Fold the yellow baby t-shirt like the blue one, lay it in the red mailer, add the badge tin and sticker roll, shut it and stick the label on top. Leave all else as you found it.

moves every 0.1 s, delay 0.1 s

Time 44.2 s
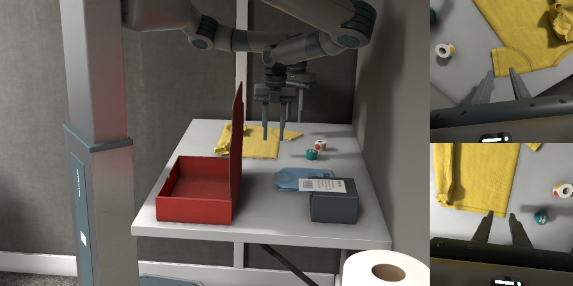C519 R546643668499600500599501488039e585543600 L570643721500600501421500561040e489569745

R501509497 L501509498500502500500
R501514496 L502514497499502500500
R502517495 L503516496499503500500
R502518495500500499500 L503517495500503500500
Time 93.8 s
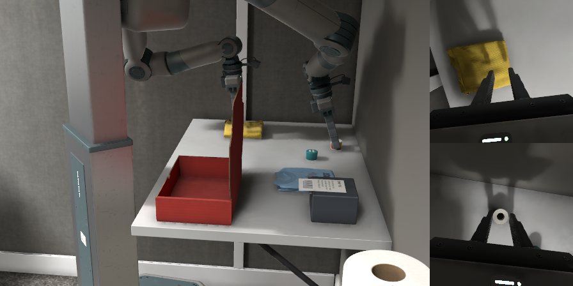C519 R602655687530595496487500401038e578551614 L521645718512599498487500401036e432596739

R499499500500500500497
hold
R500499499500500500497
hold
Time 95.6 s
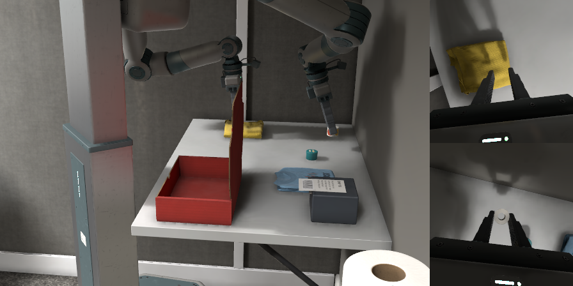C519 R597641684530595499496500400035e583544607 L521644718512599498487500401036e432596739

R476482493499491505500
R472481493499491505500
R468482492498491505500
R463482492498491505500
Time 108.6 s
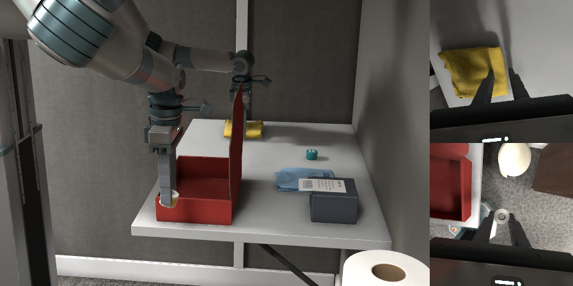C519 R474629525500600500486500401035e446525454 L524654713503598518492518402036e441580726

L499503500
L500502500
L499502500
L499502500
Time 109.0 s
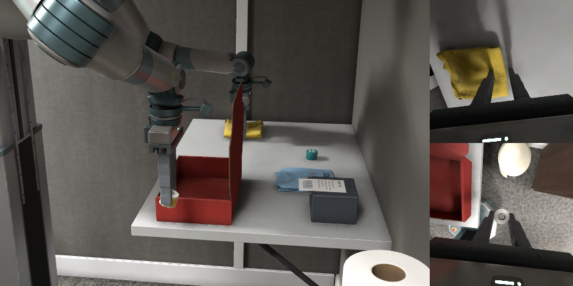C519 R474629525500600500486500401035e446525454 L524656714503598518492518402036e441580725

hold
L499501500
hold
L499501501
hold
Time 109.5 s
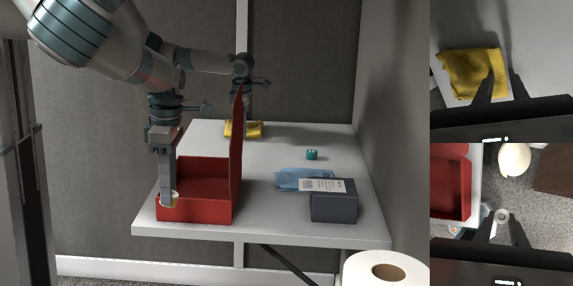C519 R474629525500600500486500401035e446525454 L524656714503598518492518402036e441580725

L499501501
L499501500
L499502500500500500496
L499502501
R499500500 L499501502500500500494
L499501502
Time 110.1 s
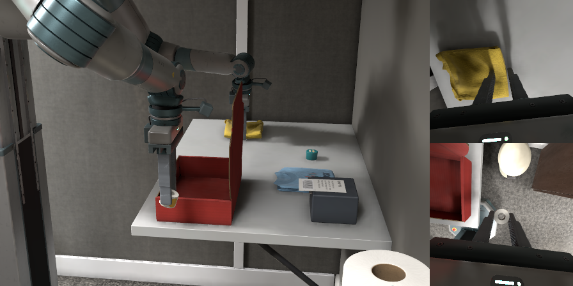C519 R474629525500600500486500401035e446525454 L524656714503598518492518402028e441580725

L499502502499500501493
R499499500 L499502503
L499502503
L499502503499500500497
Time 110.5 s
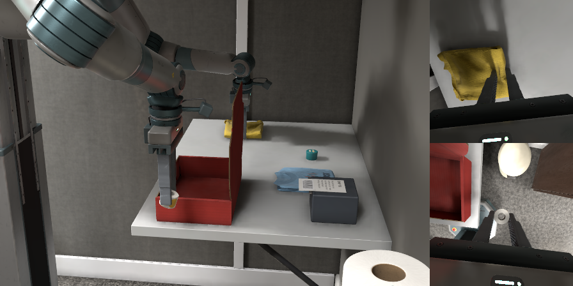C519 R474629525500600500486500401035e446525454 L524656715502598518492518402022e441580725

L499501504500500499490
L499502504500500500495
L499502504500500500487
L499502505
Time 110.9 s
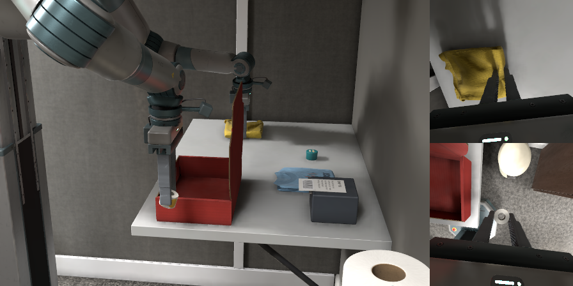C519 R474629525500600500486500401035e446525454 L525656716502598518492518402005e441579726

L498502506
L498502507
hold
hold
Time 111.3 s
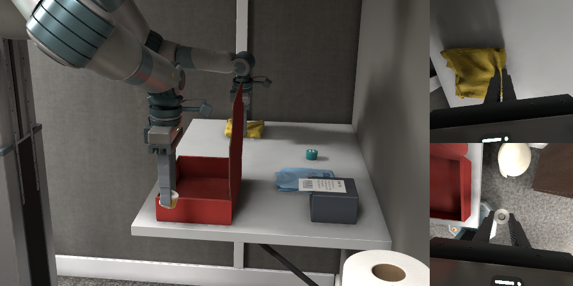C519 R474629525500600500486500401035e446525454 L525656717503598517492518402005e441579726

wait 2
L499501501
Le504492507
Le507485514
Le510479519
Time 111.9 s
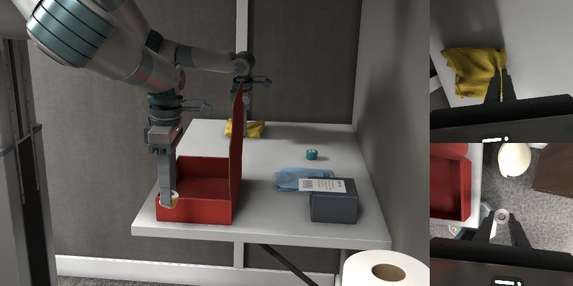C519 R474629525500600500486500401035e446525454 L525656717503598518492518402005e441578727

Le511478519
Le512477518
L498502501e511479515
Le508486509
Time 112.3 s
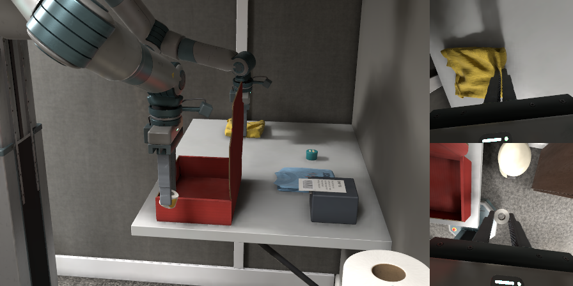C519 R474629525500600500486500401035e446525454 L525656717503598518492518402005e445571734

hold
hold
hold
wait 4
L498495501
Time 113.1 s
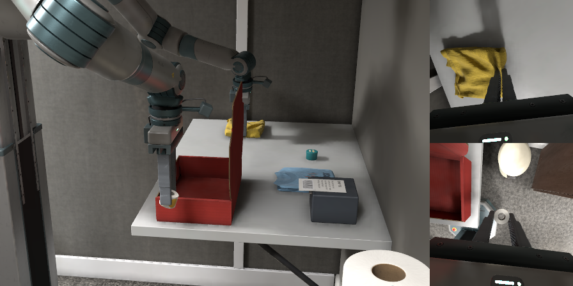C519 R474629525500600500486500401035e446525454 L525656717503598518492518402005e447567736

L498489501499500500500
L498482501
L498478500498500500500
L497474499
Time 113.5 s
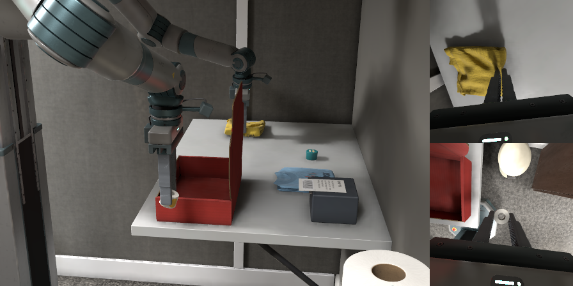C519 R474629525500600500486500401035e446525454 L525652718503599517492517402005e446566738

L497473499498500501500
L497471498
L497469497498500501500
L496466497497501500500
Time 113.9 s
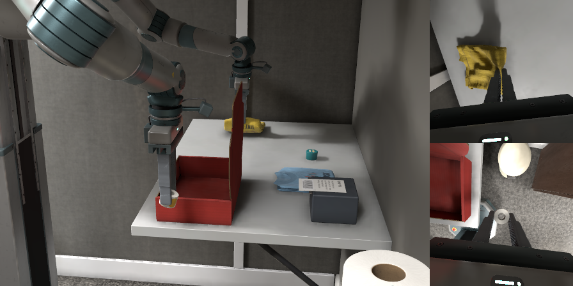C519 R474629525500600500486500401035e446525454 L524643717502599515491515401005e446562741

L495465494495501501500
L494462492495501501500
L493461488494501501500
L491460486494501501500
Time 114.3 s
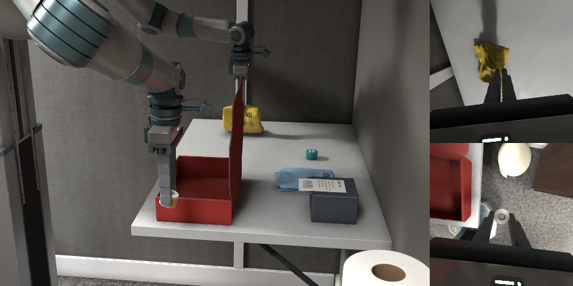C519 R474629525500600500486500401035e446525454 L522630715502600510490510401005e445556746

L490461483494501501500
L489464481494500501500
L489468479494500501500
L488473477493501502500
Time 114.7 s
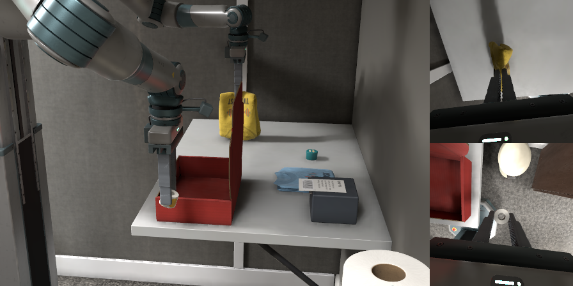C519 R474629525500600500486500401035e446525454 L519617709501600503490503401005e444551749

L487477475492501502500
L486479472491501502500
L486481469491501501500
L485482467491501501500
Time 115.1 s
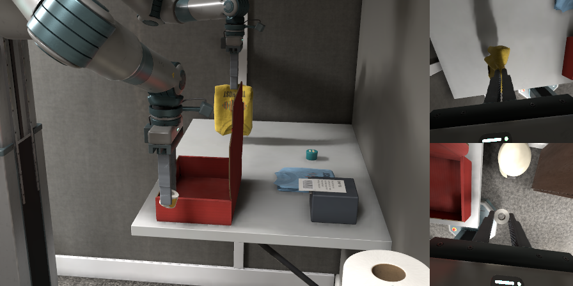C519 R474629525500600500486500401035e446525454 L515609700499600493489493401005e444549750

L483483465491501501500
L483484464491501501500
L483486463491501501500
L483488463492501501500
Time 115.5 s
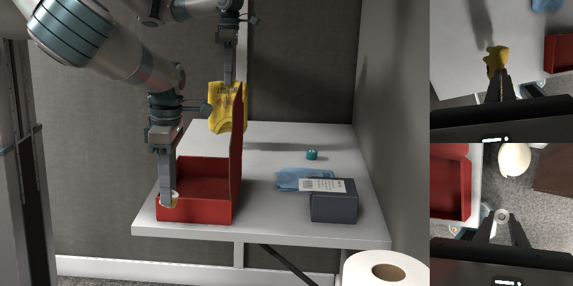C519 R474629525500600500486500401035e446525454 L510603688498599483488483402005e444550750

L483489463492501501500
L484491464493501501500
L484492465493501501500
L485494467493501501500
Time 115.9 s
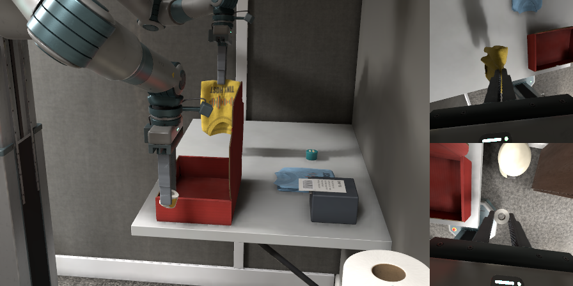C519 R474629525500600500486500401035e446525454 L504600675497597475487474404005e444553748

L486495469494500501500
L486497471494500501500
L488498475495500501500
L491499483
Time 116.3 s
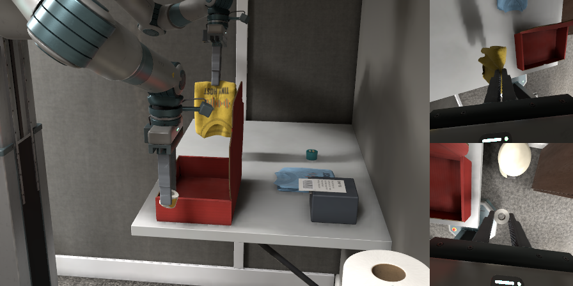C519 R474629525500600500486500401035e446525454 L499599663496594467487467407005e445558744

hold
hold
hold
L499499500
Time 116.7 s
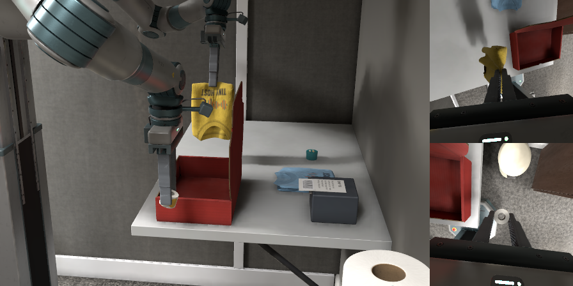C519 R474629525500600500486500401035e446525454 L498599661495594466487466407005e445559743

hold
hold
hold
hold
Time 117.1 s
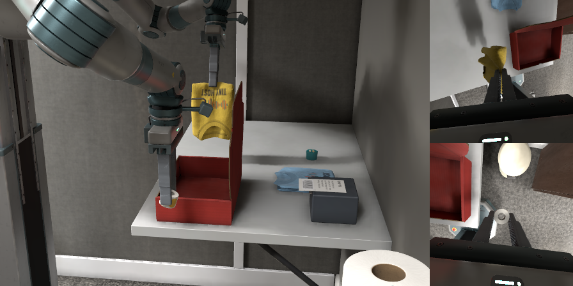C519 R474629525500600500486500401035e446525454 L498599661495594466487466407005e445559743

hold
hold
hold
hold
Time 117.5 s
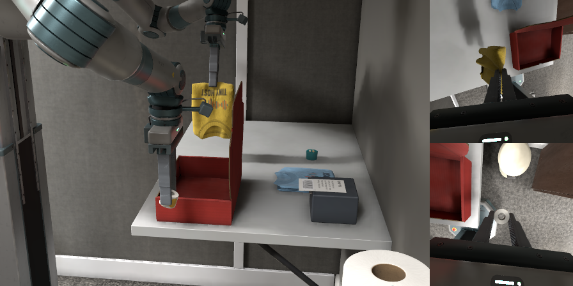C519 R474629525500600500486500401035e446525454 L498599661495594466487466407005e445559743

hold
hold
hold
hold
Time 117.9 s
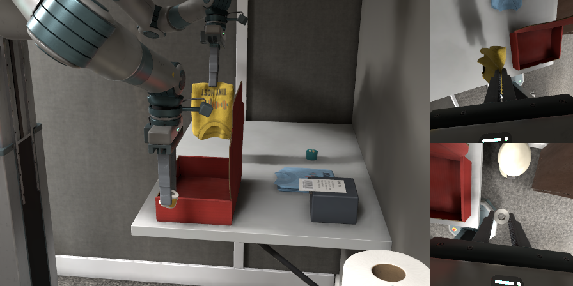C519 R474629525500600500486500401035e446525454 L498599661495594466487466407005e445559743

hold
hold
hold
hold
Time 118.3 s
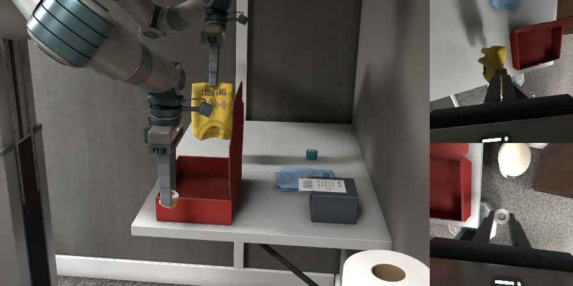C519 R474629525500600500486500401035e446525454 L498599661495594466487466407005e445559743

hold
hold
hold
hold
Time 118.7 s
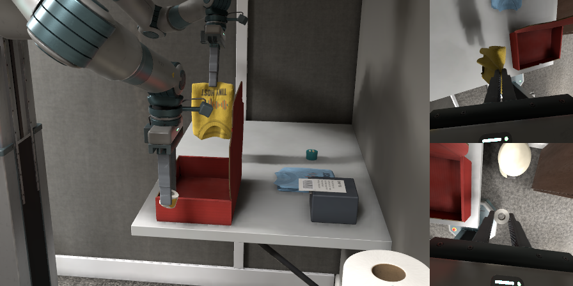C519 R474629525500600500486500401035e446525454 L498599661495594466487466407005e445559743

hold
hold
hold
hold
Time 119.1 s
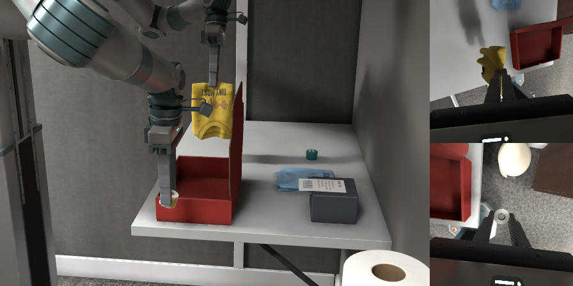C519 R474629525500600500486500401035e446525454 L498599661495594466487466407005e445559743

L498497493498500500500
L497495486
L497493480497501500500
L497493478496501500500
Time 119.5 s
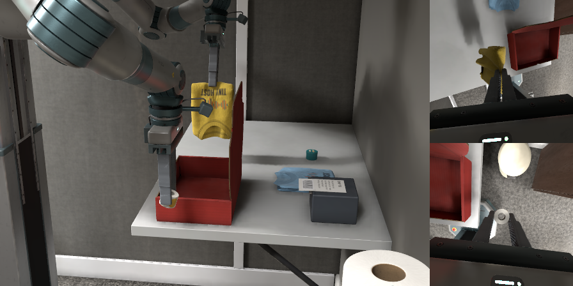C519 R474629525500600500486500401035e446525454 L498598658495593465487464407005e446560743

L496493475495500501500e509513484
L495492473495500501500e509515482
L495492471495500501500
L495492469495500500500
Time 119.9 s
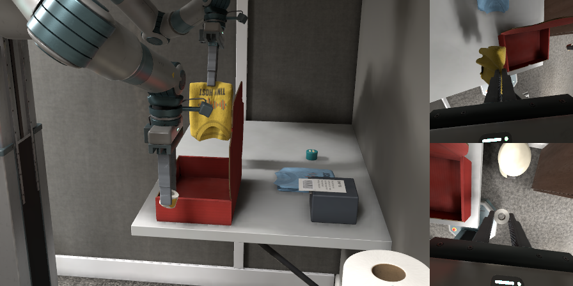C519 R474629525500600500486500401035e446525454 L497595650494591460487460409005e449564738

L495493467495500500500
L495493465494500500500
L494494463494500501500
L494495461494500501500
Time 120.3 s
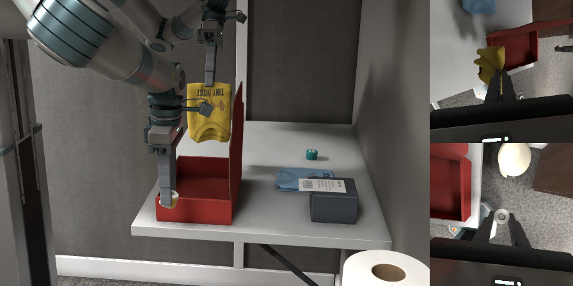C519 R474629525500600500486500401035e446525454 L495593638494589455487454412005e453569731

L494496458494500501500
L494498455493500500500
L493498451493500500500e510522462
L492498448494500500500e511522458
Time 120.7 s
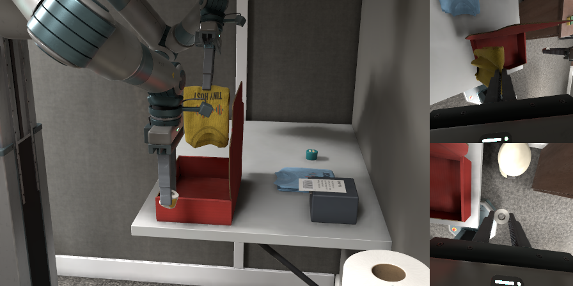C519 R474629525500600500486500401035e446525454 L494593623493585448488448415005e457575721

L492498445494500501500e512522454
L492499444494500501500e510519454
L492500444493500501500e508518455
L493500446493500500500e505516456
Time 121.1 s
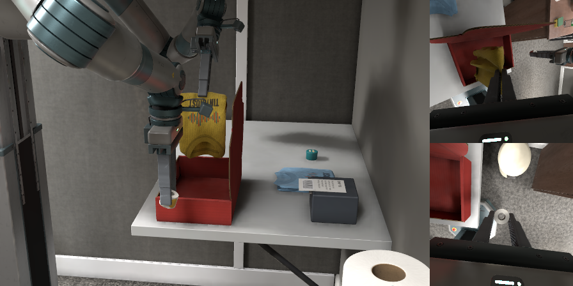C519 R474629525500600500486500401035e446525454 L491592603492582443488442419005e461583706

L493500449493500500500e503514458
L493500453494500500500
L494500458494500501500
L495501464494500501500
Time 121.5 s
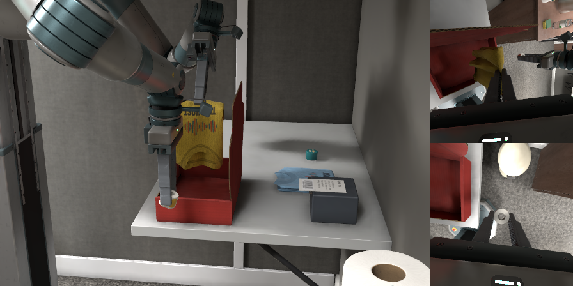C519 R474629525500600500486500401035e446525454 L489593583491577437488436424005e462589688

L496501472494500501500
L497503478495499500500
L497505484496499500500
L498509487
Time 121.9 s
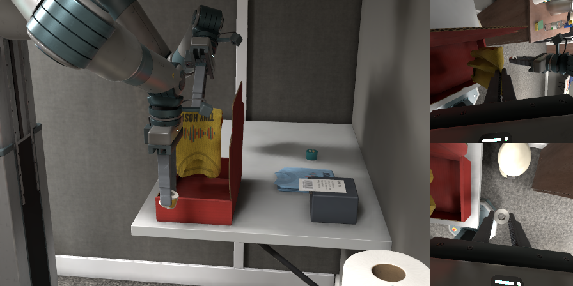C519 R474629525500600500486500401035e446525454 L488594574490573433489432427005e461591683

L498513489498500500500
L498517491
L499519492498500500500
L499519494
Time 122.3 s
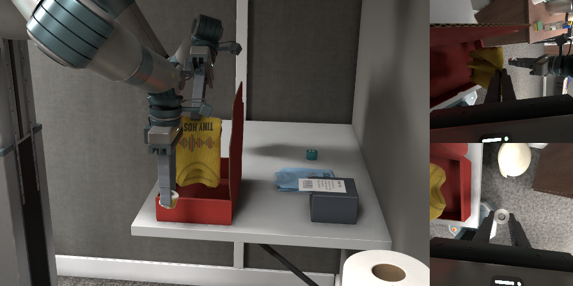C519 R474629525500600500486500401035e446525454 L488599570490572431489431429005e458593681

L499518496
L499518497499500500500
L499516498
L499514500499500500500
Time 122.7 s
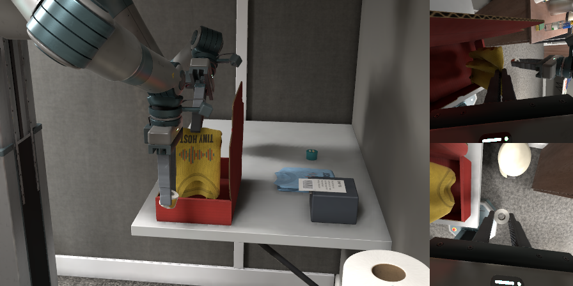C519 R474629525500600500486500401035e446525454 L488606568490571430489430430005e455595681

L499509501
hold
hold
hold
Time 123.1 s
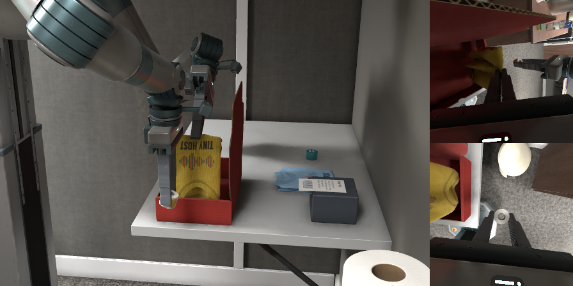C519 R474629525500600500486500401035e446525454 L488609568490571430490429430005e452596681

hold
hold
hold
L500498501
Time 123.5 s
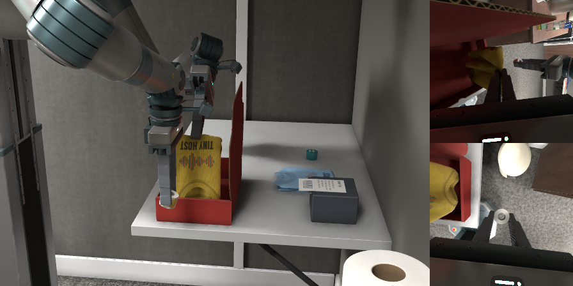C519 R474629525500600500486500401035e446525454 L488609568490571430490429430005e452596681

hold
hold
hold
hold
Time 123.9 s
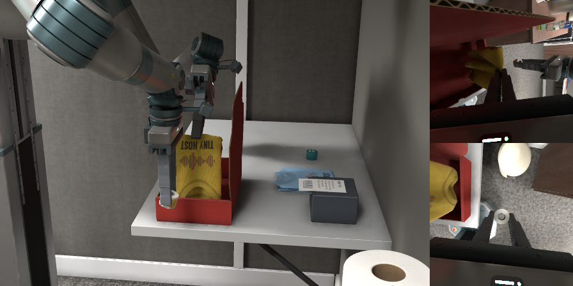C519 R474629525500600500486500401035e446525454 L488609568490571430490429430005e453596681

hold
hold
hold
hold
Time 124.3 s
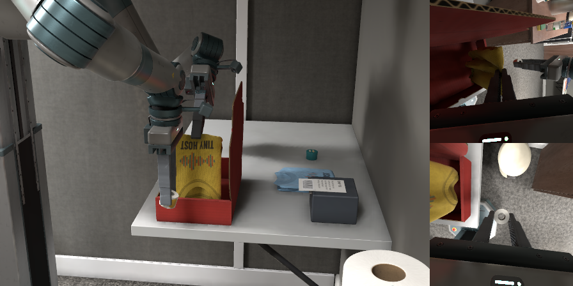C519 R474629525500600500486500401035e446525454 L488609568490571430490429430005e453596681

hold
hold
hold
hold
hold
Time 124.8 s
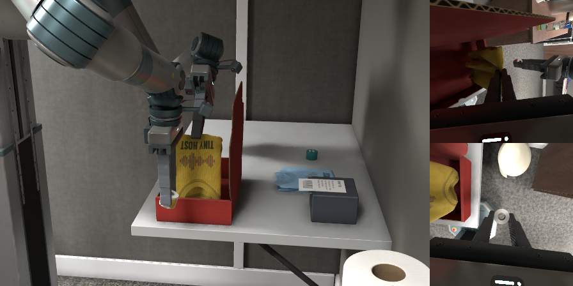C519 R474629525500600500486500401035e446525454 L488609568490571430490429430005e453596681

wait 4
L498500499497500500500
L498501496495500500500
L497503494493500501500
L497504493492500501500
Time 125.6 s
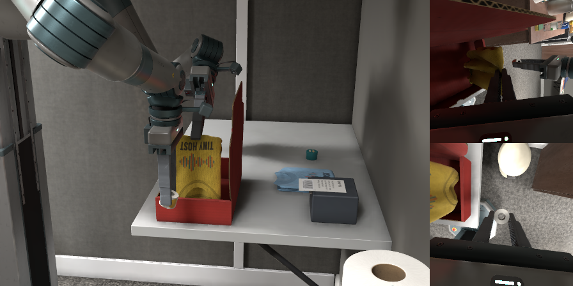C519 R474629525500600500486500401035e446525454 L488609567490568428490427432005e451596681

L497505493491500501500
L498506493490499501500
L498507494489499501500
L498509495489499502500
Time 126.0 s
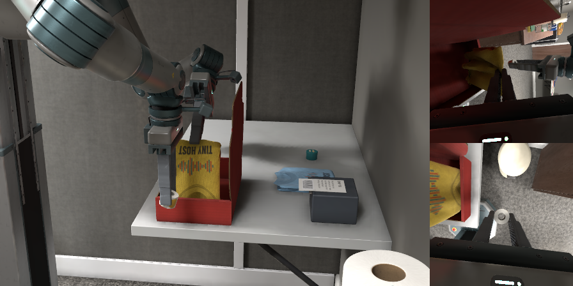C519 R474629525500600500486500401035e446525454 L487612564489560421491420440004e447598682

L498510497489500502500
L499512498491500501500
L499515501493500501500
L500517503495499500500
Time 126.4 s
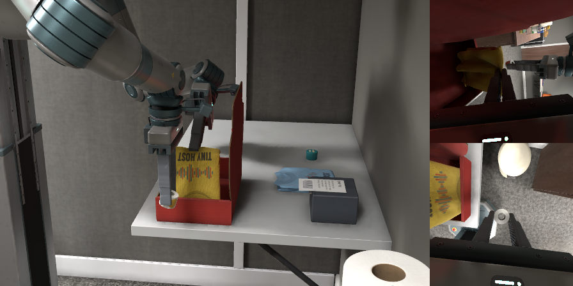C519 R474629525500600500486500401035e446525454 L486616563488550414493413450004e441600683

L500515506
L500511509
L501506515501500500500
L502504521
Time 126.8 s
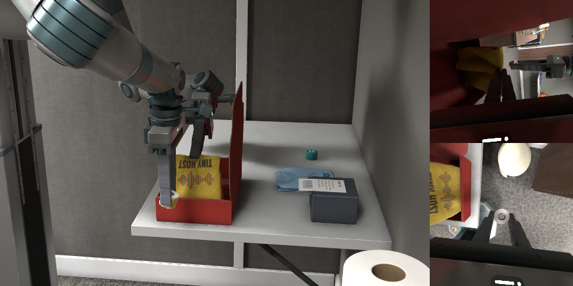C519 R474629525500600500486500401035e446525454 L487621565488547413493412453004e437600685

L502503525502500500500
L502503526502500500500
L503504525503500499500e500496514
L502504522504501499500
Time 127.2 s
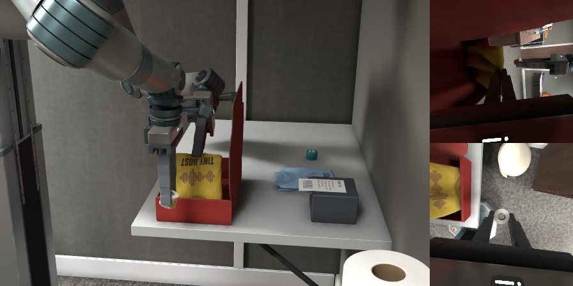C519 R474629525500600500486500401035e446525454 L488623573488550414493413451004e437599691

L502505520504501500500
L501505518504500500500
L501505517
L501505515502500499500
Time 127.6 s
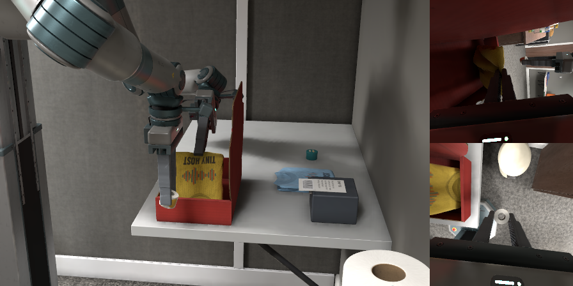C519 R474629525500600500486500401035e446525454 L489625580488554417493416446004e437597696

L500503510
hold
hold
hold
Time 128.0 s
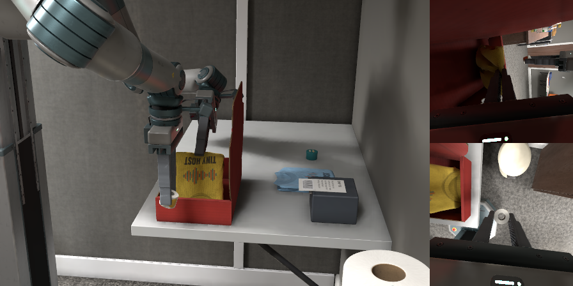C519 R474629525500600500486500401035e446525454 L489626583489555418492417445004e437597698

hold
L500501505501500500500
L501504508502500500500
L502506512503500500500
L502508513503500500500
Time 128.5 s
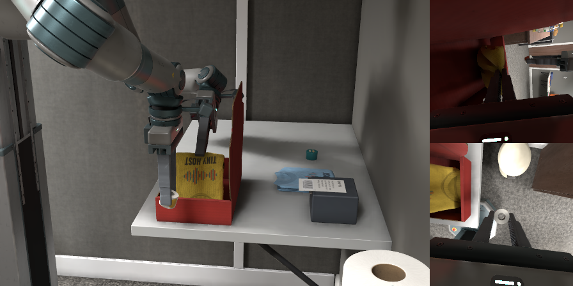C519 R474629525500600500486500401035e446525454 L490627584489557418492418444004e437596699

L502510515504500499500
L502512515504500499500
L502514516505500499500
L503516517506500500500
